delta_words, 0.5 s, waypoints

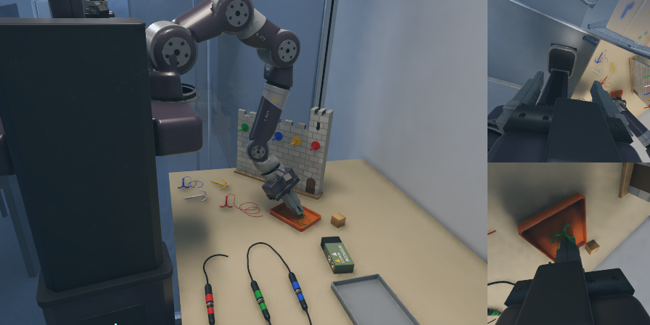R 178 599 917, 56 82 -10, 70 -40 60, 4. L -392 207 1052, 0 100 0, 93 0 37, 94. Camera 630, 1 44 90, 100 -3 0

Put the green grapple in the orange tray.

R left 1 down 3 away 1 open 11 L right 0
